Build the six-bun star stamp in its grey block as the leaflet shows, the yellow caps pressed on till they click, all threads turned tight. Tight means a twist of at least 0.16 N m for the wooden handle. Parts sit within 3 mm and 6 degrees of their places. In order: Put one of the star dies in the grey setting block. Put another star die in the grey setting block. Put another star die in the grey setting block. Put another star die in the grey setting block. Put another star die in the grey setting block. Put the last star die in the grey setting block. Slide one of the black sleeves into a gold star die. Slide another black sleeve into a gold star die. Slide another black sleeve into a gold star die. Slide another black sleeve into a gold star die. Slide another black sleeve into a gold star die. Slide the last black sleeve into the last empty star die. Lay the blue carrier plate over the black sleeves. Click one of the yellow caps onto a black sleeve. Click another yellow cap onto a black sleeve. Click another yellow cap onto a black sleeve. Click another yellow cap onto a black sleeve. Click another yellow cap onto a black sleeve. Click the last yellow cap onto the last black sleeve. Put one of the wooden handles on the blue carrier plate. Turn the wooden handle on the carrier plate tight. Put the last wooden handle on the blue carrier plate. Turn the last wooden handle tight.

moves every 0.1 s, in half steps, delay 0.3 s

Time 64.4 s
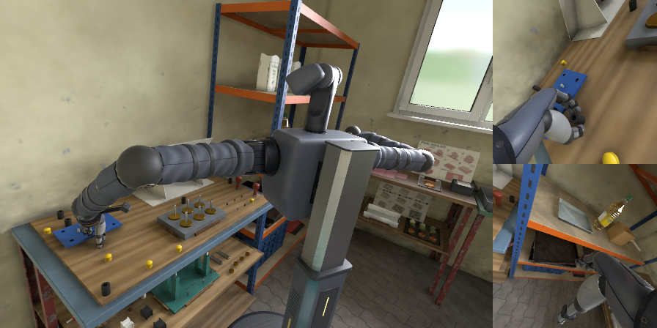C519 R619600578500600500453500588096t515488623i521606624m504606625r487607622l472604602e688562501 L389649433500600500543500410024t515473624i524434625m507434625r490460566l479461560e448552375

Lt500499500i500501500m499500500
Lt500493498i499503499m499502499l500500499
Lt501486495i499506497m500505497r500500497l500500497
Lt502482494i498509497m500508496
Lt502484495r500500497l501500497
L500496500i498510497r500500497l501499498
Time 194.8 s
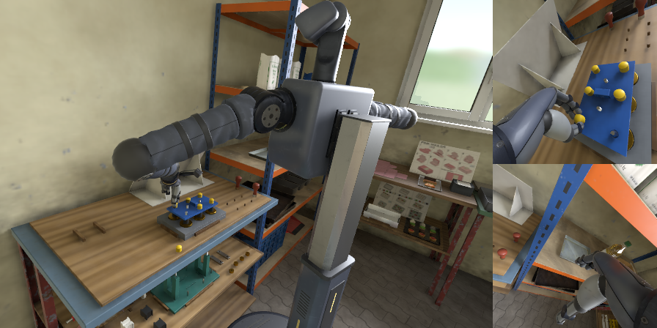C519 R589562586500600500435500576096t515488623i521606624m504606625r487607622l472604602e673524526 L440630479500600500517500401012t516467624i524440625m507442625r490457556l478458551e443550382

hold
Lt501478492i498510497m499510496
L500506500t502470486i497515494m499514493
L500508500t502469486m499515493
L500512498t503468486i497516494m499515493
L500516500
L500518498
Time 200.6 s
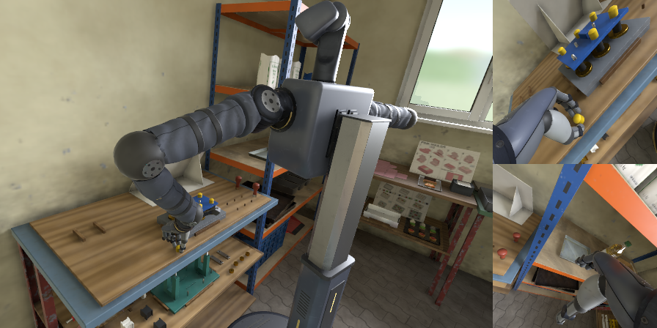C519 R589562586500600500435500576096t515488623i521606624m504606625r487607622l472604602e673524526 L456649437500600500562500422019t516471624i524437625m506436625r490460566l478461559e452542366

Lt500499500i500501500m500499500
Lt501492498i499504499m500502499r500499499
L500500500t502485496i499507498m500504498r500500497l501500497
hold
L500486502500498500500i499508497m499507497r500500497
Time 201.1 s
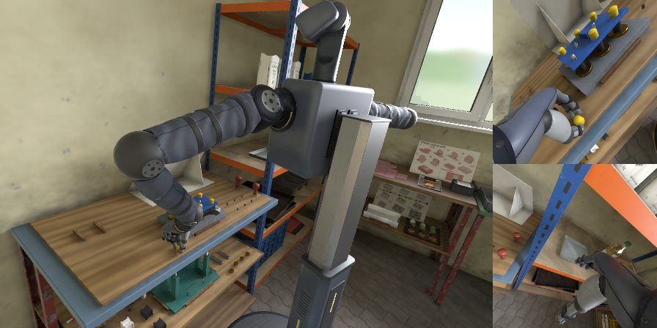C519 R589562586500600500435500576096t515488623i521606624m504606625r487607622l472604602e673524526 L456649437500600500562500422016t515471624i524440626m506439625r490460566l478461559e452542366

L502468502r500500497l501500498
L501452510t501487496i498508497l500500498
L499442522t501486496r500500497l500500498
L498436542500498500500r500500497l500500498
L497434564l500499498
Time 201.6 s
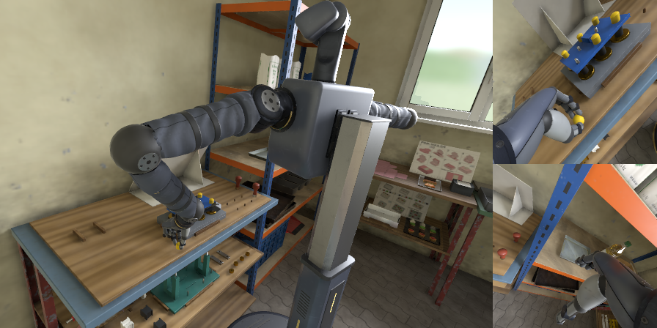C519 R589562586500600500435500576096t515488623i521606624m504606625r487607622l472604602e673524526 L456645438500600500563500422012t515468624i524442625m506440625r491460562l479460555e450539367

L496438580500504500500t501485495r499499497l500499498
L497448587498508500500m500507497
L496462582500508502500i498508497l500499499
L497480572500508500500t502484495r500499499l500499499e510568516
L498498552t502483495i498509497m500508497e509560520
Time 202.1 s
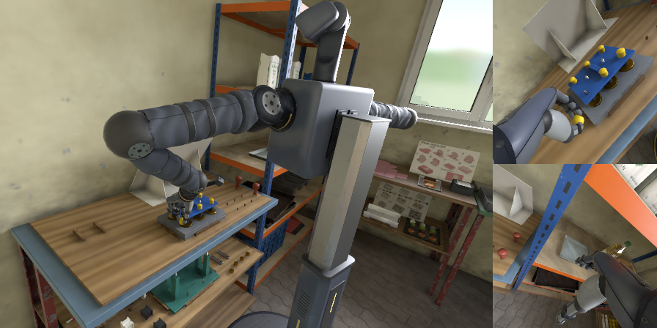C519 R589562586500600500435500576096t515488623i521606624m504606625r487607622l472604602e673524526 L455628453500600500562500421012t515468624i524442625m506440625r490460558l479460552e446533371

L499510534t502483494r500498499e510548514
L502510516e507528507
L501504506
hold
hold
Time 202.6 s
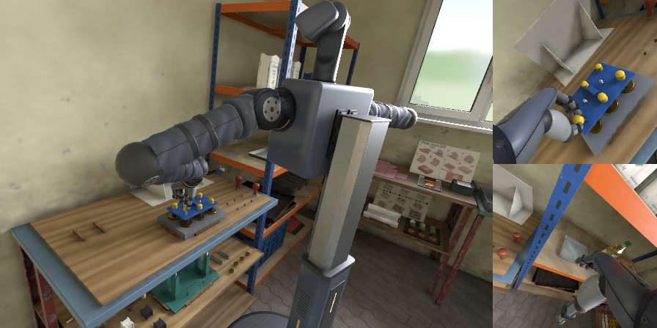C519 R589562586500600500435500576096t515488623i521606624m504606625r487607622l472604602e673524526 L455625468500600499558499419012t515467624i523442625m506440625r490458556l478458551e449550374

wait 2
L500504500
L500506500
L500508500
L500510500
L500510500
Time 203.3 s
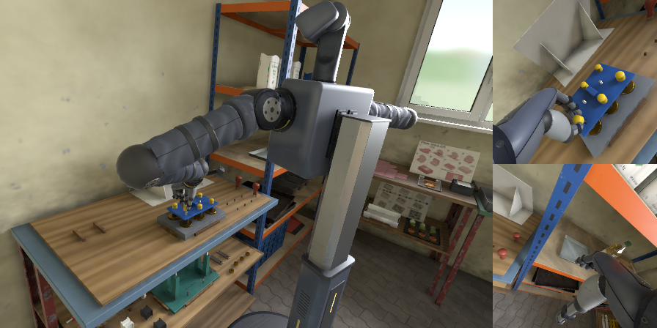C519 R589562586500600500435500576096t515488623i521606624m504606625r487607622l472604602e673524526 L455626469500600500558500419012t515467624i523442625m506440625r490457556l478458551e449551374

L500510500
L500510500
L500510500
L500510500
L500510500
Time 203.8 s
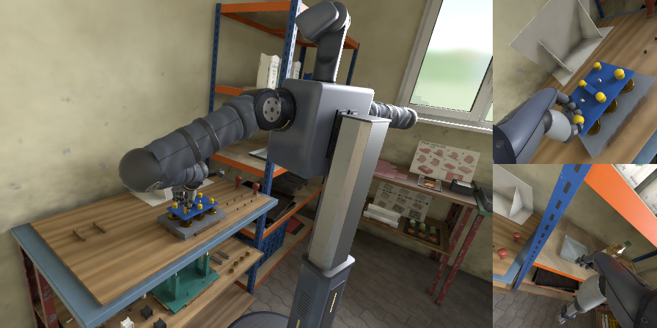C519 R589562586500600500435500576096t515488623i521606624m504606625r487607622l472604602e673524526 L455628469500600500558500419012t515467624i523442625m506440625r490457556l478458551e450553375

Lt500484494m500509496
hold
hold
L498502500t502478492i498512495m499511495
L498506500t503470487i497516493m499515493
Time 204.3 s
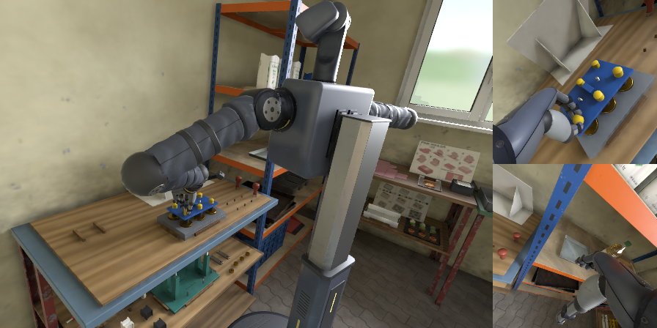C519 R589562586500600500435500576096t515488623i521606624m504606625r487607622l472604602e673524526 L455631469500600500558500419011t515467624i523442625m506440625r490457556l478458551e451555375

L498510500t504469487
L498512500m499515493
L500514498
L498516498500500500500
L498520498
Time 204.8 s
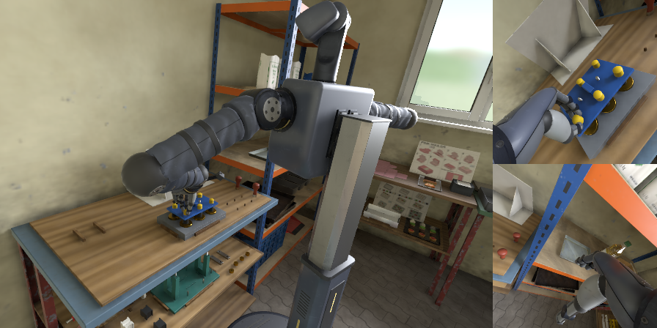C519 R589562586500600500435500576096t515488623i521606624m504606625r487607622l472604602e673524526 L455631469500600500558500419010t514467623i523443625m507441624r490457556l478458551e451555375

L498522498
L496526497t505468486
L496502499
hold
hold
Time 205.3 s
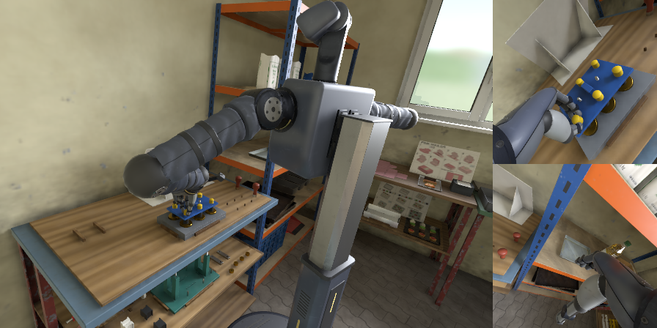C519 R590562586499600500435499576096t515488623i521606624m504606625r487607622l472604602e673524526 L455632469499600501558501419010t514467624i523444624m506441624r490457556l478458551e452556375

L498502498500500500500
hold
hold
L498498498t503480493i499509497m500509496
L498496498t500497499i500502499m500502499
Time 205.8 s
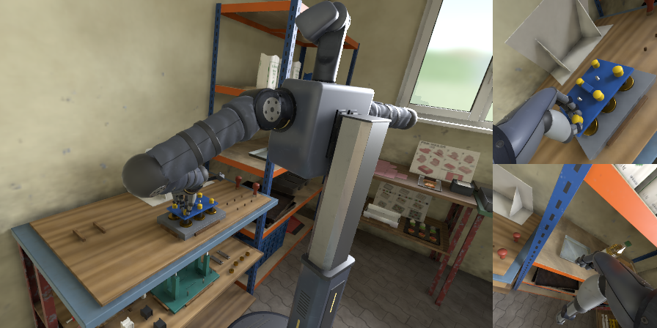C519 R589562586500600500435500576096t515488623i521606624m504606625r487607622l472604602e673524526 L455632469500600500558501419009t513467624i523444625m506441624r490457556l478458551e451556375

L498496500t500501500i500499500m500499500
L500496500t500502500i499498500m500497500
Lt500503500i500497500m500496500
Lt500505500i500493500m500494500r500501501l500501501
Lt501506500i500491500m500494500r500503503l500501504
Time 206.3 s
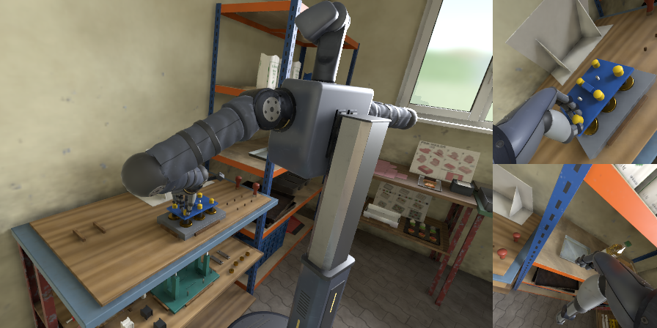C519 R589562586500600500435500576096t515488623i521606624m504606625r487607622l472604602e673524526 L455631469500600500558500419012t514469624i523442625m506440625r490457556l478458551e451555374

Lt501504500i500492500r500502506l500501503
Lt501501500i500496500l501501506
L500492500r500500503
L502474500r500500502l501501504
L512458512500506500500t500507500i500493500m501492500r500500502l500500502
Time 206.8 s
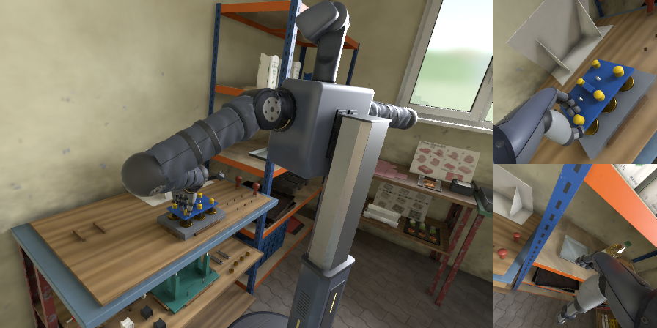C519 R589562586500600500435500576096t515488623i521606624m504606625r487607622l472604602e673524526 L455631469500600500558500419028t514475624i523432625m506432625r490460559l478460554e451555374

L535454537500516500500t500510500i500490500m501490500r500500502l500500501
L556462561498526500500r500500502l500500501
L568476575498532500500r500500502
L573490581500536500500
L577500582500536498500
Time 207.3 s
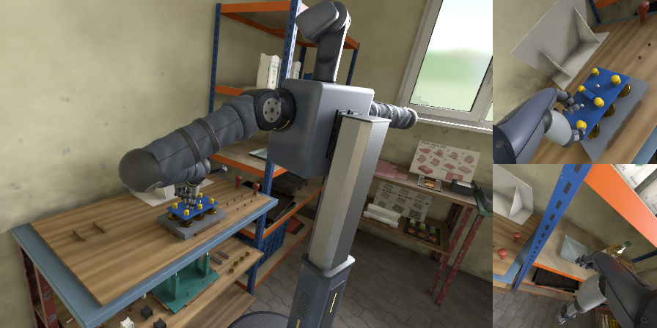C519 R589562586500600500435500576096t515488623i521606624m504606625r487607622l472604602e673524526 L456624471499600500556501417035t515478624i523428625m506428625r490460564l479461559e450554376

L575506582500536498500
L575514582500536500500e515558589
L575518582500534500500e517548591
L573520581502532498500e521542592
L571518583502530498500
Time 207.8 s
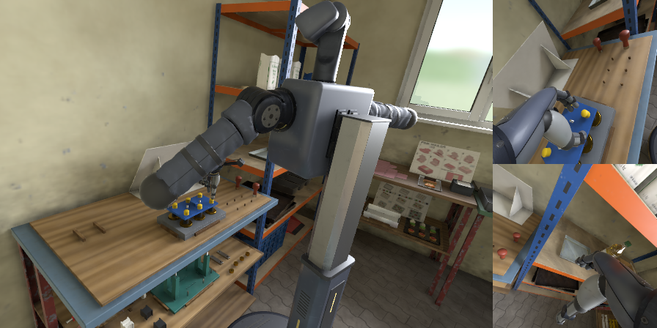C519 R589562586500600500435500576096t515488623i521606624m504606625r487607622l472604602e673524526 L477621494500600499524499403048t515485624i523421625m507422625r490460566l479461560e453575395

L570516585500528500500
L568510587500526500500
L566506588502522498500
L564502590502520498500
L564498590500520500500
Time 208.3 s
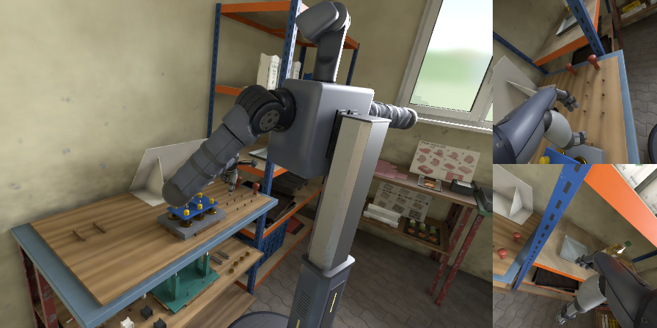C519 R589562586500600500435500576096t515488623i521606624m504606625r487607622l472604602e673524526 L495625515500600500497499400048t515485624i523421625m507422625r490460566l479461560e459587422

L564496590500518500500
L562496590502516500500
L556498585502514500500
L550500576502512498500
L538506560502510498500
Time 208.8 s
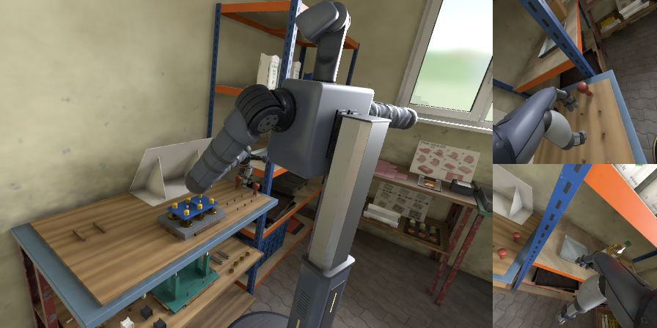C519 R589562586500600500435500576096t515488623i521606624m504606625r487607622l472604602e673524526 L515626542500600499474499403048t515485624i523421625m507422625r490460566l479461560e469588450

L524512540
L513514522500502500500
L505508507500502500500
hold
hold
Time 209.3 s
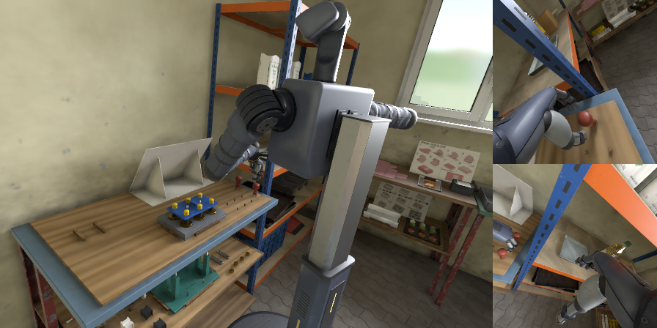C519 R589562586500600500435500576096t515488623i521606624m504606625r487607622l472604602e673524526 L526627560500600499464499407048t515485624i523421625m507422625r490460566l479461560e480583468

hold
hold
L498520500
L498540500t500498500i500503500m500502500e503504494
L500544500t501494500i500502500l500500499e505504495
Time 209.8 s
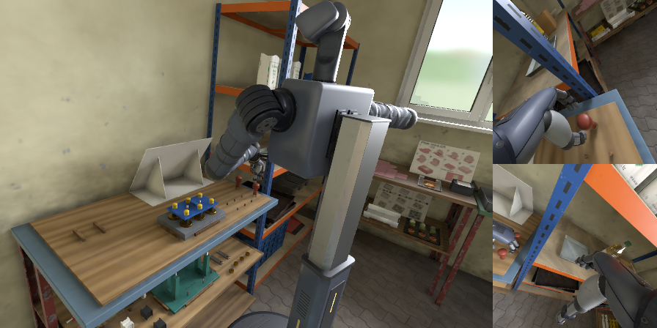C519 R589562586500600500435500576096t515488623i521606624m504606625r487607622l472604602e673524526 L527629562500600499463499407048t515485624i523421625m507422625r490460566l479461560e481583469

L500534500502500500500t500496500i500502500m500503500l501500500
L500520498t500495500i500504500m500504500
Lm500504500
Lt500497500i500504500m500504500
Lt500497500i500504500m500504500
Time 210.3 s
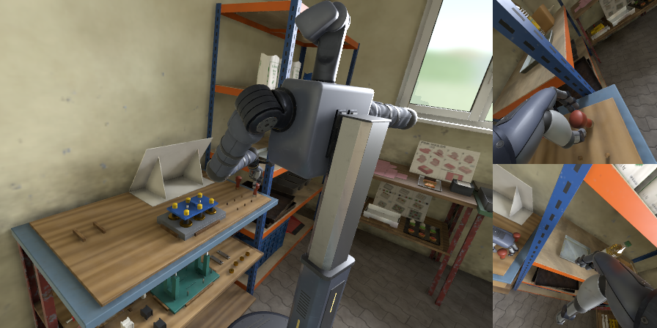C519 R589562586500600500435500576096t515488623i521606624m504606625r487607622l472604602e673524526 L527638562500600500463500407041t515480624i523423625m507425625r490460566l479461559e483584468

Lt500497500i500504500m500504500
Lt500496500i500504500m500504500
Lt500501500i500504500m500499500
Lt500496500i500501500m500501500
Lt501489498i500503500m499504499r500500498l500500498
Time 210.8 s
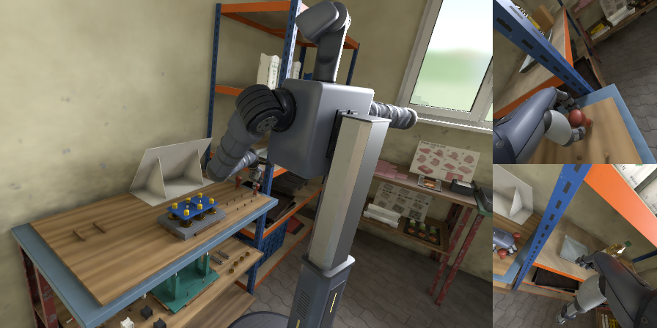C519 R589562586500600500435500576096t515488623i521606624m504606625r487607622l472604602e673524526 L527638562500600500463500407032t515477624i523430625m507430625r490460566l479461560e483585468

Lt501484496i499505499m499507498r500500497
Lt501489497i499505498m500505498l500500497
L500496500t501488497i499508498m500507498r500500497
L500480500500498498500r500500497l501500498
L499460496m500507498r500500497l501499498
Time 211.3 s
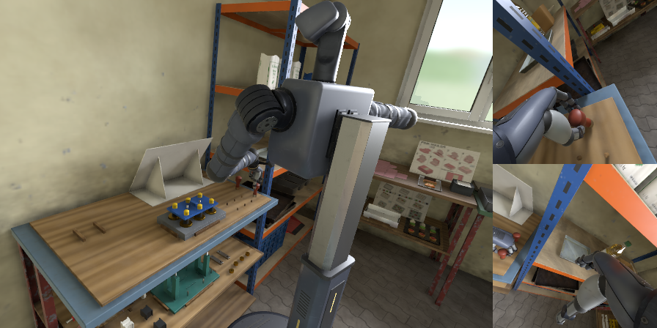C519 R589562586500600500435500576096t515488623i521606624m504606625r487607622l472604602e673524526 L527638562500600500463500407029t515474624i524430626m506431625r490460564l479461558e483585468

L491448480500492500500t501487497r500500497l500499498
L482446459500484500500m500507498l500500498
L467456433500476500500t501485497r500499497l500500498
L456470415498468500500t501484496i499509498m500508498l500499498
L449480410498464500500t501483496l500499498
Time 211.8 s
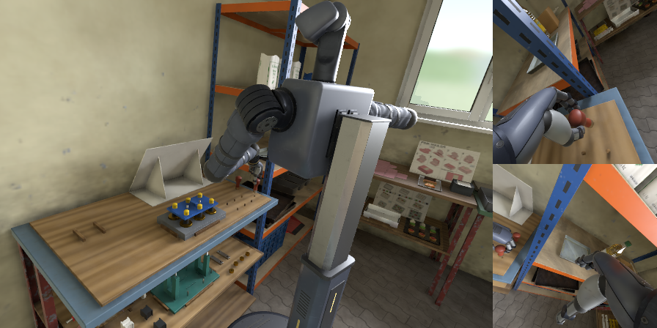C519 R589562586500600500435500576096t515488623i521606624m504606625r487607622l472604602e673524526 L526629559500600501468501405029t515475624i524431625m506431625r490460560l479460554e480584466

L446482411500464500500m500509497r499499499
L439482416500462500500l500499499
L434482424498462502500e472506427
L427478433498464502500r500499499
L418472439498464500500
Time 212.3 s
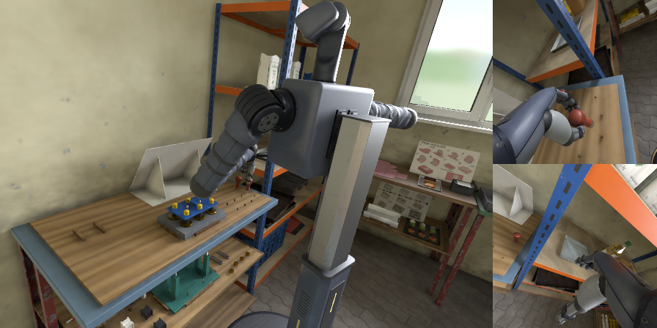C519 R589562586500600500435500576096t515488623i521606624m504606625r487607622l472604602e673524526 L514621536501600501498501400028t515475624i524431625m506432625r490459557l479459552e473591446

L413470447498462500500
L410470450498464500500
L410474450498464500500
L412478449498462502500
L419484444498462502500e478482446
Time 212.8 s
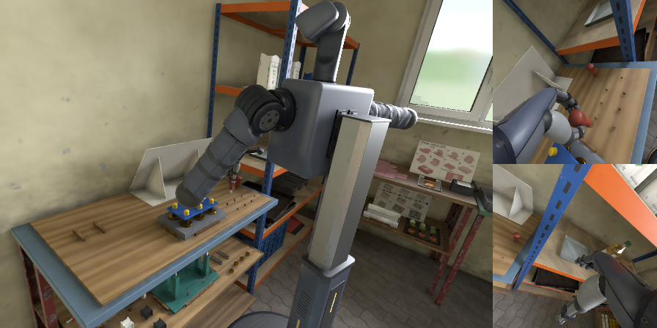C519 R589562586500600500435500576096t515488623i521606624m504606625r487607622l472604602e673524526 L495615521500600501529501404028t515475624i524431625m506432625r490458556l478458551e466591428

L426490439500464500500e478480440
L431498433500464500500e485480435
L433502430500464500500
L438506428498464502500
L444512429498464502500
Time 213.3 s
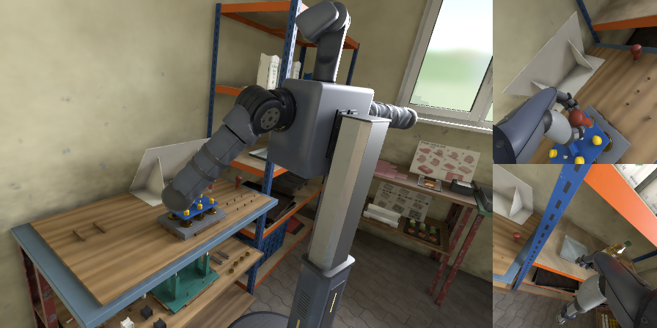C519 R589562586500600500435500576096t515488623i521606624m504606625r487607622l472604602e673524526 L470609504501600501563500422028t515475624i524431625m506432625r490458556l478458551e460586413

L453514436500470500500
L463514448500476500500
L475516464498482502500
L483516477498488502500
L494510489
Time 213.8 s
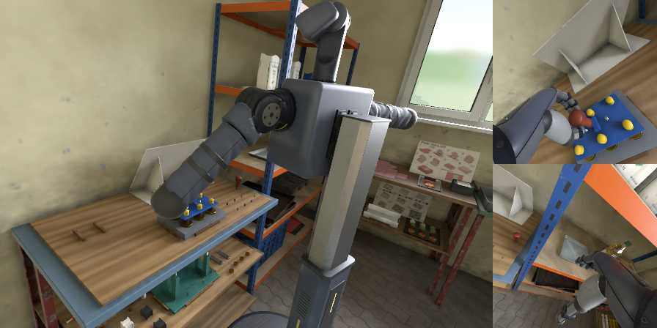C519 R589562586500600500435500576096t515488623i521606624m504606625r487607622l472604602e673524526 L455612485500600501584500445028t515475624i524431625m506432625r490458556l478458551e459580394

hold
hold
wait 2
Le488490500
Le467470501
Le453456505
